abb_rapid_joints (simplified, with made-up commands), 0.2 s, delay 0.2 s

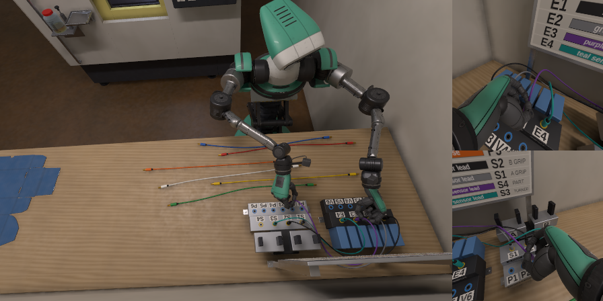R joints 120 25 -98 74 -116 57 -71, 748 -42 138, 37 52 -77, 82 -58 0, 0, tips 17 39 107, 20 51 108, 7 45 63, -10 43 55, -22 42 50. L joints 112 34 -94 61 61 -47 102, 819 212 113, 51 -49 -71, -69 -72 0, 0, tips 18 -39 107, 19 -52 108, 7 -46 63, -10 -44 56, -22 -42 51. Torso joints 156. Base. Camera 936 -276 1003, -45 -3 -89, 3 100 -5
T_ROB_R: MoveAbsJ [120.0,24.9,-98.1,74.1,-115.9,57.5,-71.2], v10, fine, tool0;
T_ROB_R: g_MoveTo 0.0;
T_ROB_R: Set_thumb [17.4,39.2,107.2];
T_ROB_R: Set_index [19.7,51.2,108.0];
T_ROB_R: Set_middle [6.7,44.9,62.6];
T_ROB_R: Set_ring [-9.8,43.0,55.2];
T_ROB_R: Set_little [-21.9,42.1,50.5];
T_ROB_L: MoveAbsJ [112.1,34.3,-94.4,61.3,61.3,-47.2,102.0], v10, fine, tool0;
T_ROB_L: g_MoveTo 0.0;
T_ROB_L: Set_thumb [17.9,-39.3,107.1];
T_ROB_L: Set_index [19.2,-51.9,108.5];
T_ROB_L: Set_middle [6.7,-45.6,62.7];
T_ROB_L: Set_ring [-10.4,-43.7,56.0];
T_ROB_L: Set_little [-21.8,-41.8,50.8];
Set_torso [155.7];
Set_base [0.0,0.0,0.0];

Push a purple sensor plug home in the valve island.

T_ROB_R: MoveAbsJ [119.9,24.7,-98.1,73.7,-115.8,57.4,-71.4], v10, fine, tool0;
T_ROB_R: Set_thumb [19.1,50.5,100.0];
T_ROB_R: Set_index [21.2,41.1,100.8];
T_ROB_R: Set_middle [6.7,45.7,62.3];
T_ROB_R: Set_ring [-10.1,43.4,55.6];
T_ROB_R: Set_little [-22.2,42.1,51.0];
T_ROB_L: MoveAbsJ [111.1,34.5,-94.6,61.7,60.3,-46.5,102.9], v50, fine, tool0;
T_ROB_L: Set_thumb [19.9,-57.3,95.0];
T_ROB_L: Set_index [23.1,-35.8,96.4];
T_ROB_L: Set_middle [6.7,-45.7,62.8];
T_ROB_L: Set_ring [-10.5,-43.8,55.9];
T_ROB_L: Set_little [-21.3,-41.7,50.9];
Set_base [0.1,0.0,0.0];
